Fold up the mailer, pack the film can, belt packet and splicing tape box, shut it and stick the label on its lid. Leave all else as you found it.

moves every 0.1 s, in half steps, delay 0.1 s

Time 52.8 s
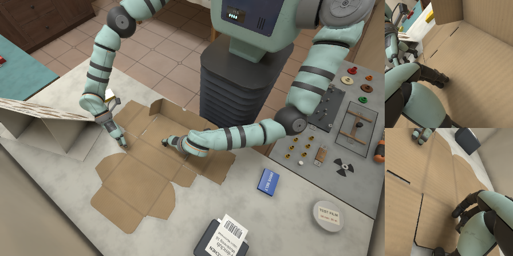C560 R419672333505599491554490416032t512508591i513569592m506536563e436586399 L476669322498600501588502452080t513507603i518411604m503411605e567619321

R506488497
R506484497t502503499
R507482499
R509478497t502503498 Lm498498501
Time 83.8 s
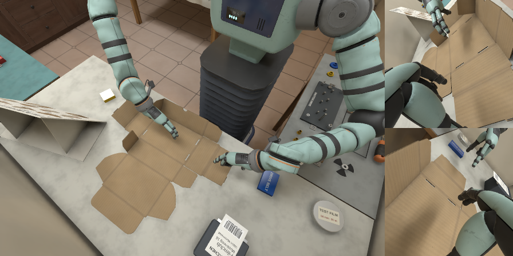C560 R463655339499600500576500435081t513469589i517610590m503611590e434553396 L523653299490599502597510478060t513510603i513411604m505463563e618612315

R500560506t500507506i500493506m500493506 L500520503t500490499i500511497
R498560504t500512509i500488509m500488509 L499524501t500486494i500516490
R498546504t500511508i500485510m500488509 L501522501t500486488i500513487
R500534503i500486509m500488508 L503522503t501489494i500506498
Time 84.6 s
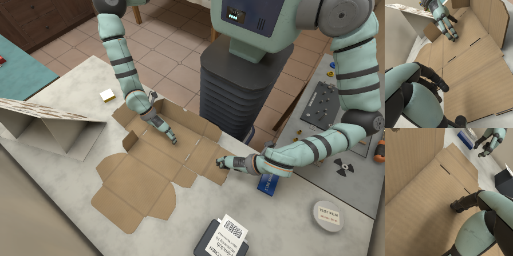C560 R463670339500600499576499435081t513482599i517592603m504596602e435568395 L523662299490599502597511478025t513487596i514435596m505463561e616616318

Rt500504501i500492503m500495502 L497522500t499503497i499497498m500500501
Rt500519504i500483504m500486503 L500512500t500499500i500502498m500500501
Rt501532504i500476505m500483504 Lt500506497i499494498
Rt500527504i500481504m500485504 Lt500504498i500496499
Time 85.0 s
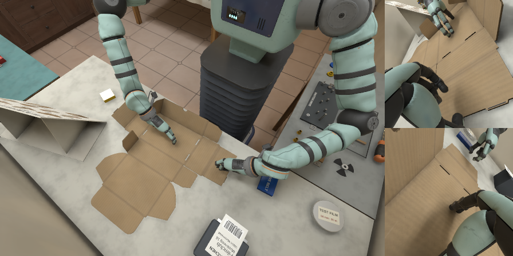C560 R463670339501600499576498435081t513486601i517589604m504595602e434569395 L523667299490599502597511478025t513487593i513435592m505463562e615618320

Rt500519503i500488502m500490502 L499498501t500504498
Rt500508501i500497500m500497501 L496500501i500497500
Rt500498500i500503499m500500501 L493510501501498499500e491512508
Rt500495499i500505499m500501500 L493520501
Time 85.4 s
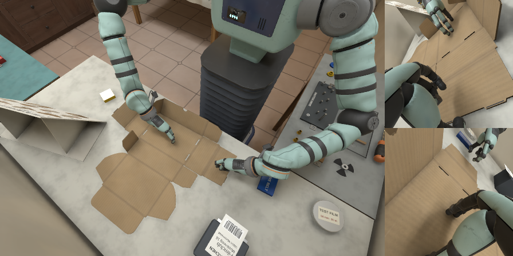C560 R463669339500600500576500435070t513500605i517579607m504586605e435567394 L524667299490599502597511478030t513490591i513431592m505463562e615618320

Rt500495500i500506499m500502500 L494524503
Rt500493500i500506499m500503500 L493524504
Rt500492499 L494514503
Rt500491498i500503499
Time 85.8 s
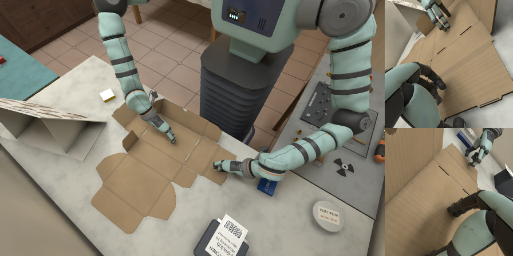C560 R463669338500600500576500435073t513500605i518585605m504586605e435567394 L522672299490599503597511479032t513491591i513430592m505463562e613621322

Ri500503499m500503501 L493504504
Rt500494499 L489504508
R498512504i500502499 L487504510
Rt500496499i500502499 L487504510
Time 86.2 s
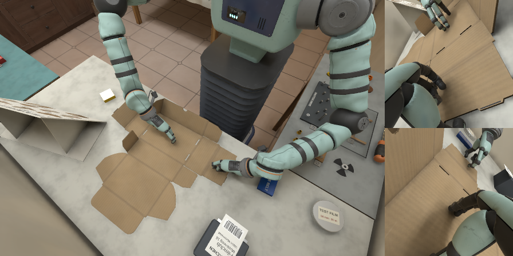C560 R463670339500600499576499435081t513493604i517588605m504588604e435568395 L521672299491600502597510479032t512491591i513430592m505463562e612621322

L490504507
hold
L496498504t502498500
L496490504
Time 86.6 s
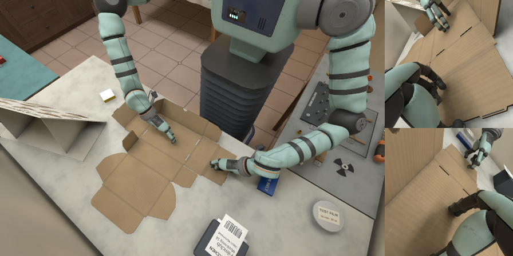C560 R463670339501600499576498435081t512491604i517587605m504588604e434568395 L520672301491600502597509479033t511492591i513430592m505463562e611622322

L494484503t503498500
L493478504
L491472505t503497499
L489468508
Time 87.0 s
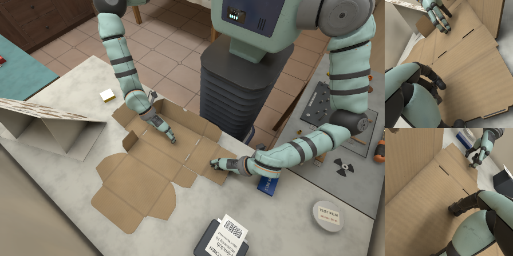C560 R463670339501600498576498435081t513491604i517587605m504588604e434568396 L520670301491600502597510479033t512493592i513430592m505463562e612621321

L484462512t503496499
L481462512
L484474512t503495498
hold
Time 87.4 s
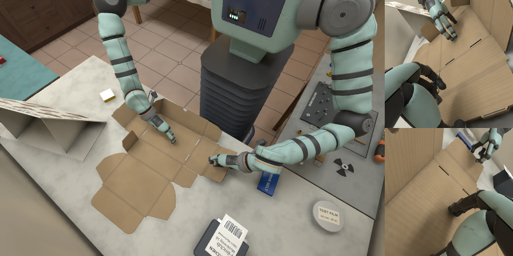C560 R463670339501600498576498435081t513491603i517587605m504588604e434568396 L518663302491600502597510479033t512493592i513430592m505463562e612618319

hold
hold
hold
L480482514
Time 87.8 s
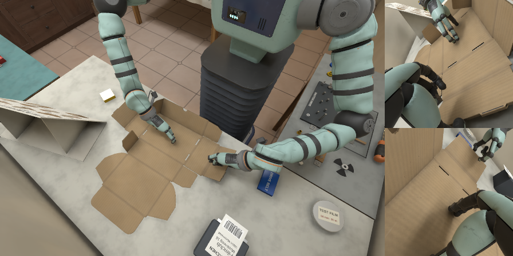C560 R463670339501600498576498435081t512491603i517587605m504588604e434568396 L517662302491600502597510479032t513491591i513430592m505463562e611618318

L466468522t503496498
L456472529
L448482533t502496499
L447496534
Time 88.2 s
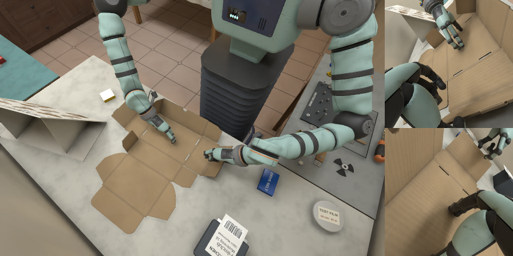C560 R463670339501600498576498435081t512490603i517587605m504588604e434568396 L514657304491600502597510479031t514491591i513430592m505463562e608617316

L448510533
L450520531t500502501e459526517
L453510529t499503501e459524518
L463478525t499503501
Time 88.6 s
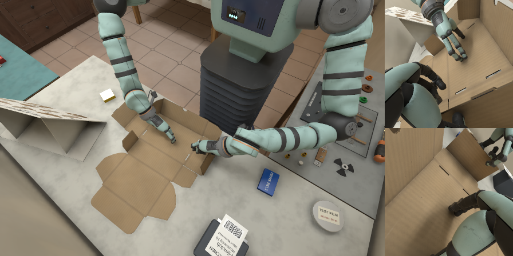C560 R463670339501600498576498435081t513490603i517588605m504589604e434568396 L501657312491600503597509479027t515487590i513430592m505463562e599620317

L471450519t498502500
L480432514t499502500
L493436510499498501500
L509466521494488508500
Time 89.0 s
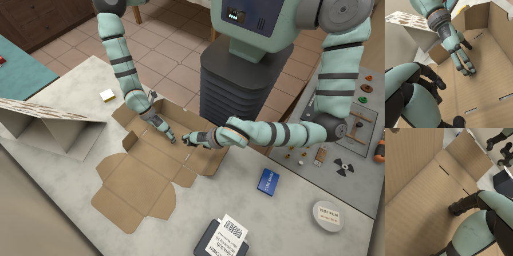C560 R463670339501600498576498435081t513490603i517588605m504589604e434568396 L495650316490600503597510479030t514490591i513430592m505463562e592618315

L523498536491480517500
L532512545490476521500
L532514545487474521500
L532516545487474521500e552558597
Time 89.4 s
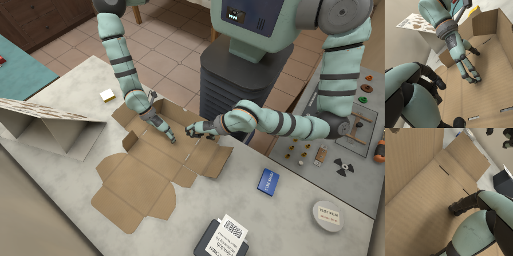C560 R463670339501600498576498435081t513490603i517588605m504589604e434568396 L498645323480598494598519491031t513491591i513430592m505463562e600624321

L532516545487476521500e551554611
L532514545487476521500e550544618
L533514543487474521500e548534626
L533514543487474521500
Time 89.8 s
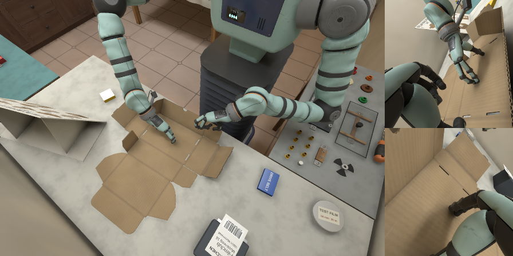C560 R463670339501600498576498435081t513490603i517588605m504589604e434568395 L505648332467592480593535507031t513491591i513430592m505463562e612635345

L532516542487474521500
L528520535487476521500
L521526524488478517500
L506538503493486510500
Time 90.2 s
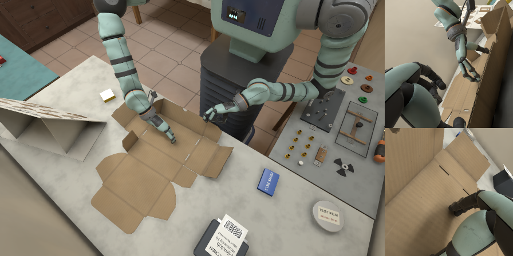C560 R463670339501600498576498435081t513491603i517588604m504589604e434568395 L512652341458583465584551520032t513491591i513430592m505463562e621638374

L491550481
L482554470
L482550470
L489530480
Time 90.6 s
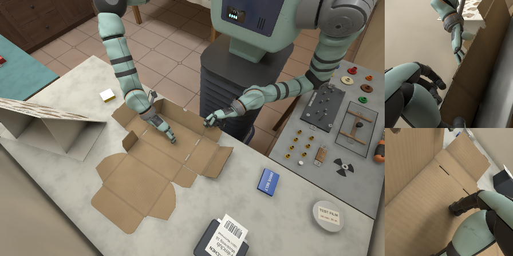C560 R463670339501600498576498435081t512491603i517589604m504589604e434568395 L510662338456580459580555524032t513491591i513430592m505463562e618638382

Lm500501505
Lm500502506
Lm500503507
L500506492m500503508
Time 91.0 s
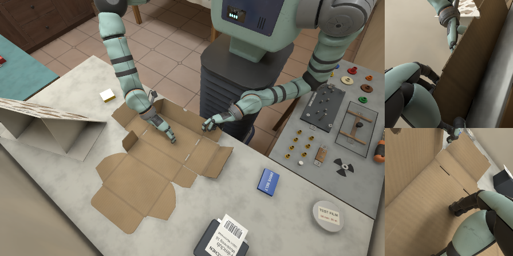C560 R463670339501600498576498435081t512491603i517589604m502589604e434569395 L509665337456580459580555524032t513491591i513430592m505462556e617639381

L503494494499502501500m500500511
L506482497496502504500m499499512
L502486490
L495496483m499498507
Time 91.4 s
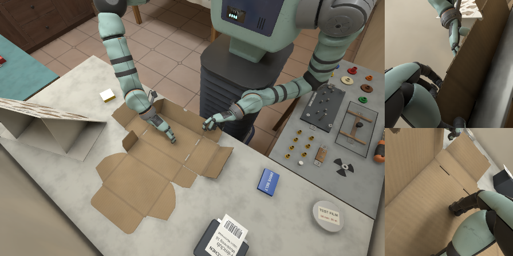C560 R463670339501600498576498435081t512491603i517589604m503590604e434568395 L510664337456580458580556523031t513491591i513430592m506464560e618638382

L491506479499502499500
L489512477500504497500
L482506473506512492500m500500507
L474496467512522483500
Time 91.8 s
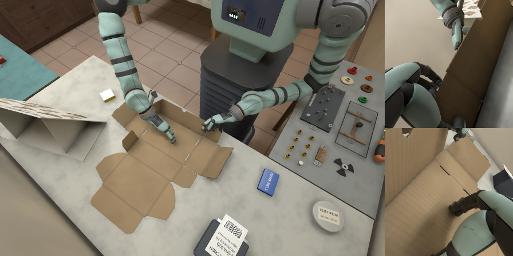C560 R463670339501600498576498435081t512491603i517589604m502590604e434569395 L509662334455579458580557521032t513491591i513430592m505462560e617639377

L468494467515526481500m500501509
L464492477517526481500m500501509
L461486488517526481500m500501504
L459482498516528482500t499499500m500501497
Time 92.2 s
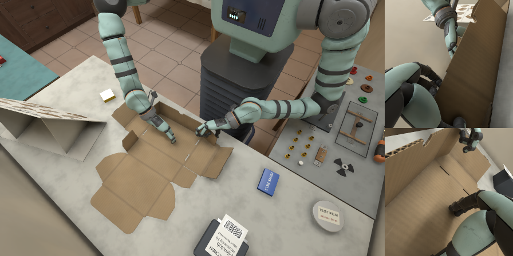C560 R463670339501600498576498435081t513490603i517589604m503589604e434568396 L504661329459587471588546513032t513492591i513430592m505463566e614636349

L460482508517530483500m500501495
L461486515517530483500
L463490525517530486500m500500497
L464492532516530488500
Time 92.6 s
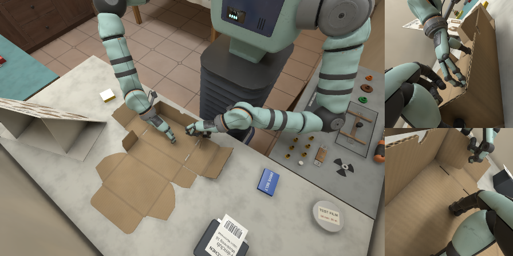C560 R463670339501600498576498435081t513490603i517589604m504589604e434568396 L494659331468594493595532497032t512492591i513430592m505464564e603628327

L467500540510532493500
L469506552506536497500
L477516560501536499500t505496499m501500499
L487524559500534500500t505497499
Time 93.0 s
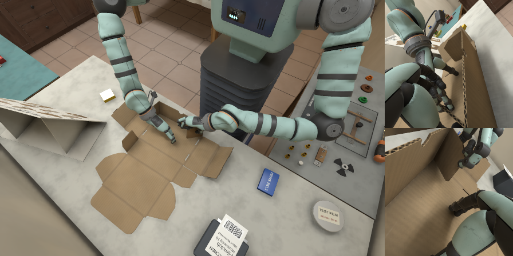C560 R463670339501600498576498435081t513489603i517589604m504588604e434568396 L487659340474596507593527476033t509492592i513430592m505463563e591620316

L499524545500528500500
L504516527503520500500
L506492494503512500500t502500500
L505472465500504500500
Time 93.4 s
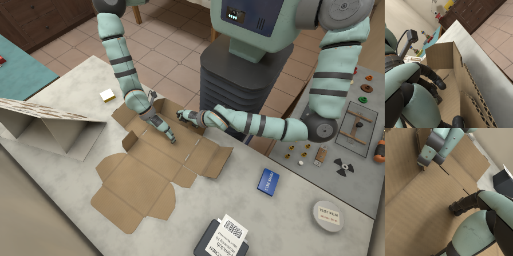C560 R463670339501600498576498435081t513490603i517589604m503589604e434568396 L486664350476596512586527457030t513489591i513430592m506463562e585618314

L512468452t501501500
L522476448
L536486451t499501500
L539496454
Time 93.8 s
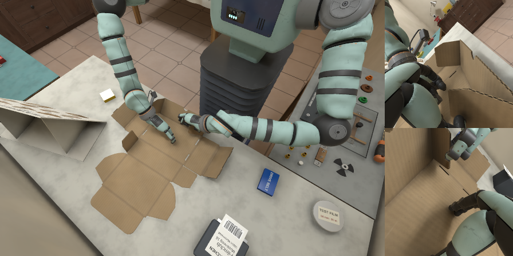C560 R463670339501600498576498435081t513490603i517589604m503589604e434568396 L489659340476596513585527455030t515490591i513430592m506463563e588611308

L513502438t498501500
L482506418
L468506412500496497500
L469504416499492496500
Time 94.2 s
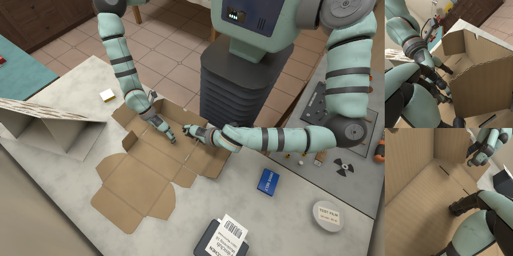C560 R463670339501600498576498435081t512489603i517589604m503589604e434568396 L491659326476596513585527455031t513491591i513430592m506463563e591607306

L476502423496482493500
L483500430495472489500
L486500433495468486500
L486500433495468486500
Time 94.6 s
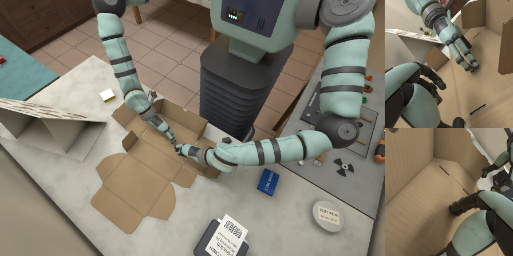C560 R463670339501600498576498435081t513489603i517589604m504589604e434568396 L486660309481598509592521466031t513491591i513430592m506463563e584604304

L493506438495472486500
L501514441495478489500
L517526448497488494500
L525532460499496499500
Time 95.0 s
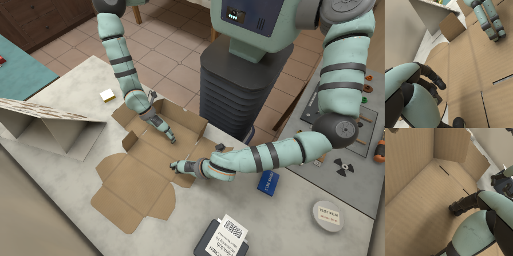C560 R463670339501600498576498435081t513489603i517589604m504589604e434568396 L484662296489599503598512484031t513491591i513430592m506463563e580600303

L519522479
hold
hold
hold
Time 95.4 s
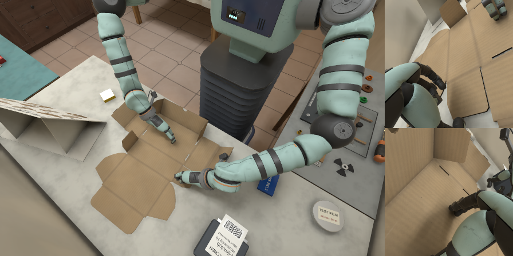C560 R463670339501600498576498435081t513489603i517589604m503589604e434568396 L488667289490599502599510487031t513491591i513430592m506463563e581602304

L500498500
L500500500
L499510501
L499520501
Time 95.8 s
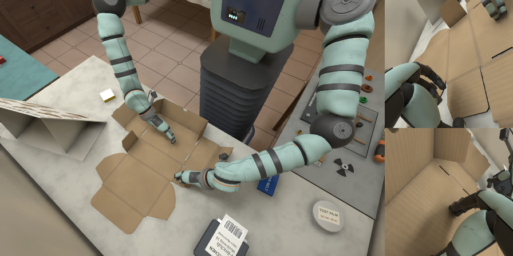C560 R463670339501600498576498435081t513489603i517589604m503589604e434568396 L488667289490599502599510487031t513491591i513430592m506463563e580602304

L499524501499500501500
L498524504
L500514503
L499504501
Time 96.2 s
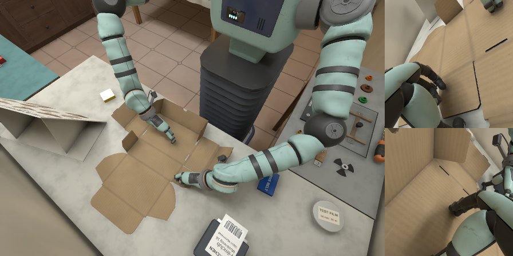C560 R463670339501600498576498435081t513489603i517589604m503589604e434568396 L487672289489599501599511487031t513491591i513430592m506463563e579606306

L494504503
L490504507
L487504510
L487504510t501500501
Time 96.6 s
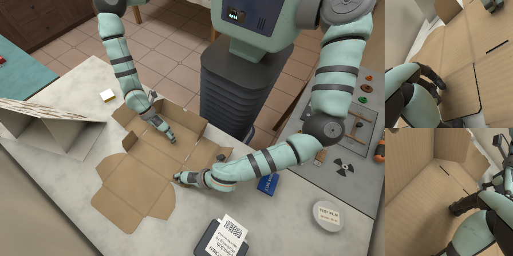C560 R463670339501600498576498435081t512489603i517589604m503589604e434568396 L486672290490599501599510487031t512491591i513430592m506463563e578606306

hold
L494504506
L494500506t503499500
L496494504
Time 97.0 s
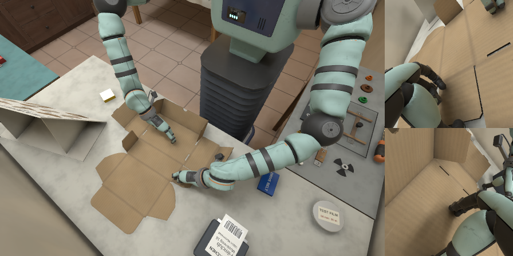C560 R463670339501600498576498435081t512489603i517589604m503588604e434568396 L485672290490600501599510487033t511492591i513430592m506463563e576605306

L496490504
L496486504t504498499
L494482506t504497499
L493478507e499484490
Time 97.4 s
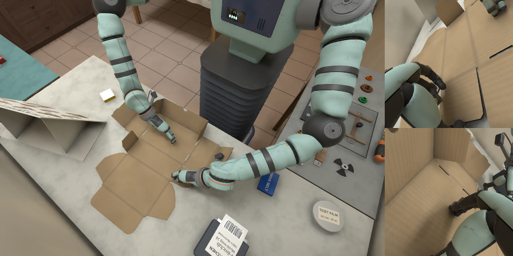C560 R463670339501600498576498435081t513489603i517589604m504588604e434568396 L485671290490599501599510487033t512493592i513430592m506463563e577605306

L490472510t504496499e497480489
L486466511
L480462517t504496498
L471460522500498500500t504496498
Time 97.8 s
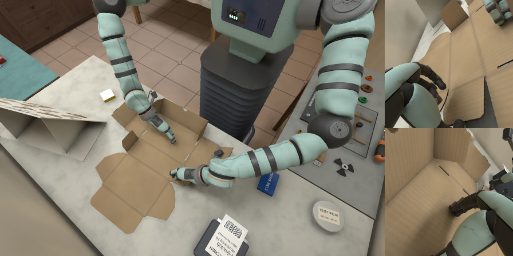C560 R463670339501600498576498435081t513489603i517589604m504588604e434568396 L484665291490599501599510487033t512493592i513430592m506463563e577601303

L460466527500494500500t505496498
L447478531501488501500t505496499
Rm500504500 L440496535501480501500t505497499
L440518535501474501500
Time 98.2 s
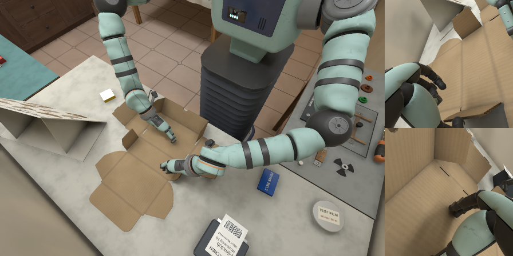C560 R463670339501600498576498435081t513489603i517589604m504586604e434568396 L477657295490599500599510491031t512490591i513430592m506463563e573596302

L440538533501470501500
L446550524500470500500t501505501
L453536517498470504500t500504501
L466536516498470504500t499504501
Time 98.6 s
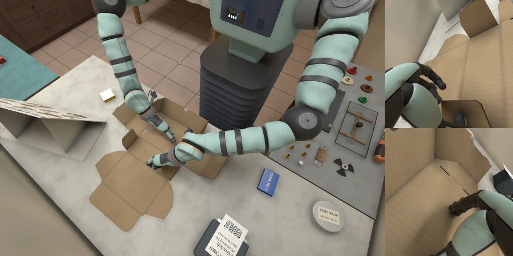C560 R463670339501600499576498435081t514489603i517589604m504588603e434568396 L464662302491600499599509511028t516488590i513430592m506463563e562599308

L479536512500476503500t498503501
L490526507499484501500t498502500
L503494500499502501500t498501500
L516464493499518501500t498501500
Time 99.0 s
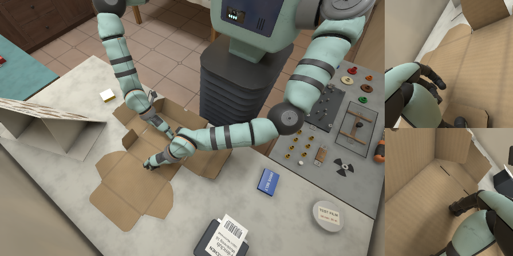C560 R463670339501600499576498435081t514489603i517589604m504588603e434568395 L459669304490599497596510528032t514492591i513430592m506463563e556606315

L530456488500524500500
L537462484500526500500
L543472478500526500500t499499500
L546482478501524499500t500499500
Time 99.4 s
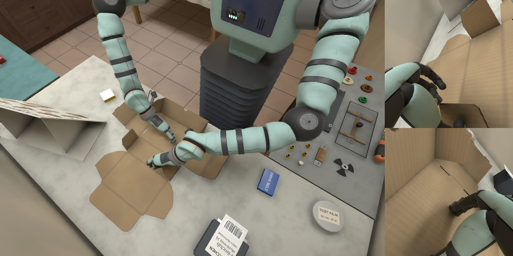C560 R463670339501600499576498435081t514489603i517589604m504588603e434568395 L465661301489599498599511510033t513492591i513430592m506463563e562600308

L536476482503516500500
L524470488500508500500
L519476493499516496500
L514486500499528493500
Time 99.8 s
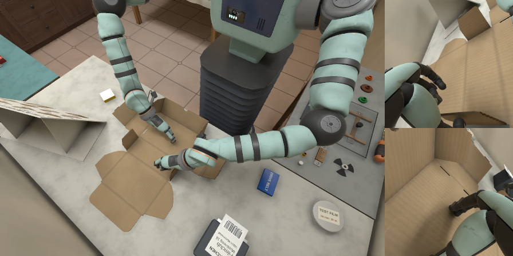C560 R463670339501600499576498435081t514489603i517589604m504588603e434568396 L473656298490599499599510498032t513491591i513430592m506463563e570595303

L513490505499534493500
L513492505497534494500
L513492507497534494500
L513492507499536493500
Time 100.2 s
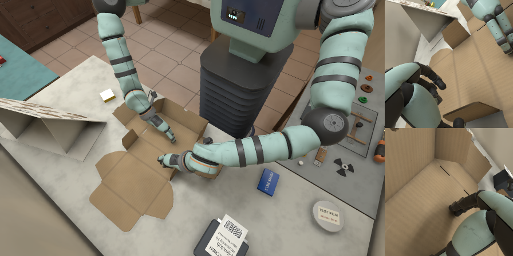C560 R463670339501600499576498435081t514489603i517589604m504588603e434568395 L475654298494600499597506476032t513491591i513430592m506463563e569593302

L514490506499536493500
L513490505497532494500
L507494502499520496500
hold
